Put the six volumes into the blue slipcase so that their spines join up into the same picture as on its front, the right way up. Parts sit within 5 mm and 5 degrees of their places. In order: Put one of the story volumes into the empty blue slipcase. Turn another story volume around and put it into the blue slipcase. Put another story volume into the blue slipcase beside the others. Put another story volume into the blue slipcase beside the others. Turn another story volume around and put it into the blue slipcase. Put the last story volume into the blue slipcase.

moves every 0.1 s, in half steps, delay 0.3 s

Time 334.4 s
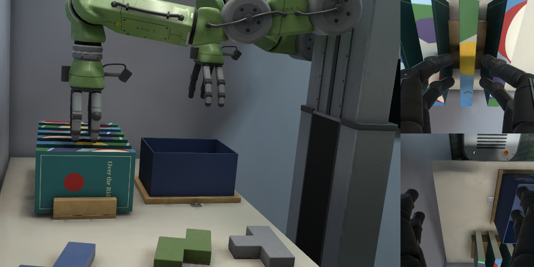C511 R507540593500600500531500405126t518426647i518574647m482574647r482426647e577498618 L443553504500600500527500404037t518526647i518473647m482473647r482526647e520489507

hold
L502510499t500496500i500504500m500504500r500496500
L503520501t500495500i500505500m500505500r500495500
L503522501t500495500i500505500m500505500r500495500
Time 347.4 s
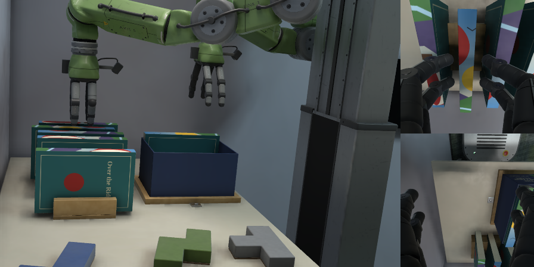C511 R507540593500600500531500405126t518426647i518574647m482574647r482426647e577498618 L433553544500600500527500404037t518527646i518474646m482474646r482527646e507491523

hold
L500504500t500496500i500504500m500503500r500496500
L498514501m500504500
L497520499t500495500i500504500r500496500
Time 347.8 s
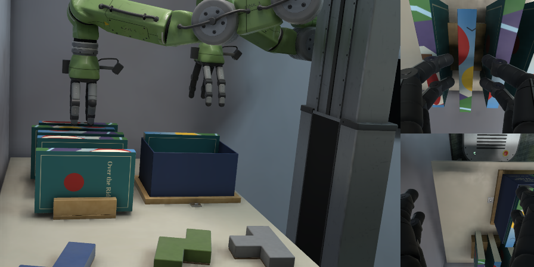C511 R507540593500600500531500405126t518426647i518574647m482574647r482426647e577498618 L433553544500600500527500404037t518527646i518474646m482474646r482527646e508491523

L499520498t500495500i500504500m500504500r500496500
L500516500t500496500i500504500m500504500r500496500
L502510499t500496500i500504500r500496500
Lt500501500i500504500m500504500r500496500
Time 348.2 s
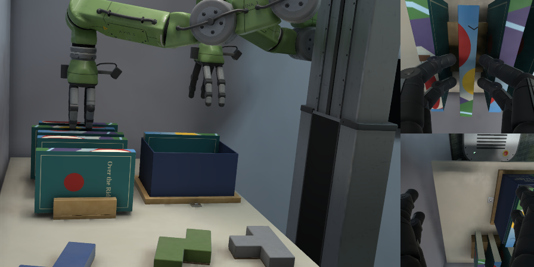C511 R507540593500600500531500405126t518426647i518574647m482574647r482426647e577498618 L432556544500600500527500404028t518522646i518477646m482477646r482523646e507491523

Lt500501500i500504500r500496500
Li500499500m500504500r500501500
Lt500491497i500511496m500510496r500489496
Lt500481492i500526488m500525489r500474488
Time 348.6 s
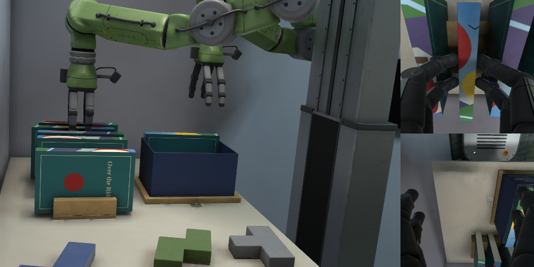C511 R507540593500600500531500405126t518426647i518574647m482574647r482426647e577498618 L432558544500600500527500404023t518520647i518481647m482481646r482519647e507492523

Lt500473486i500537479m500536479r500462478
Lt500474487i500537479m500536479
L504496498m500536479
hold
